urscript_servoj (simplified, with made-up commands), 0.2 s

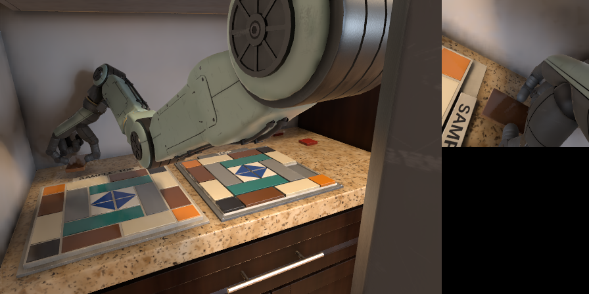R joints -11 57 56 33 -96 -58, 764 260 35, 0 -1 -100, 20 98 -1, 25, tips 22 25 129, 22 86 131, 8 53 81, -13 50 72. Torso joints 557. Base. Camera -129 171 341, 88 -36 -32, -39 -92 -3
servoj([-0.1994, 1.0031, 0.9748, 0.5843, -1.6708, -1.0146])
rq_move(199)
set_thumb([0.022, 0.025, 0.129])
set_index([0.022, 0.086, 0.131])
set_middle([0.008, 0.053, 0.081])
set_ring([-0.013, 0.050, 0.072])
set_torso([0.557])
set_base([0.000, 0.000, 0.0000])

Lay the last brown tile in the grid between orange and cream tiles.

servoj([-0.1739, 0.9240, 1.1638, 0.5598, -1.7231, -0.8762])
rq_move(232)
set_thumb([0.022, 0.034, 0.126])
set_index([0.023, 0.076, 0.127])
set_middle([0.008, 0.054, 0.079])
set_ring([-0.013, 0.050, 0.071])
set_base([0.000, 0.000, 0.0001])
